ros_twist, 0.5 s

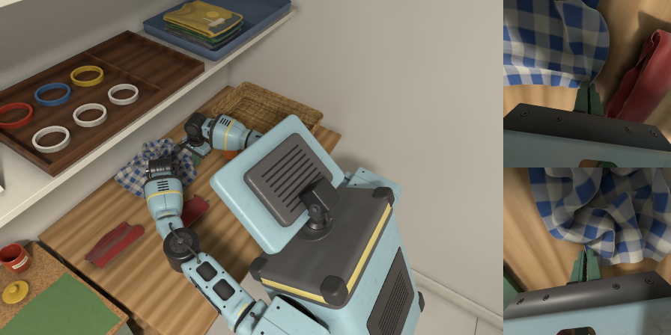R 729 -212 815, 4 0 -100, 100 -1 4, 4. L 673 26 815, 3 1 -100, -100 0 -3, 2. Base. Camera 54 502 1867, 33 -58 -74, -82 -56 7

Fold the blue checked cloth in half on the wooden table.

right_twist: {linear: {x: -0.016, y: -0.001, z: 0.085}, angular: {x: -0.01, y: -0.22, z: 0.01}}
right_gripper: {position: 0.000}
left_twist: {linear: {x: 0.004, y: 0.011, z: 0.087}, angular: {x: -0.01, y: -0.22, z: 0.00}}
left_gripper: {position: 0.001}
cmd_vel: {linear: {x: 0.000, y: 0.000}, angular: {z: 0.000}}
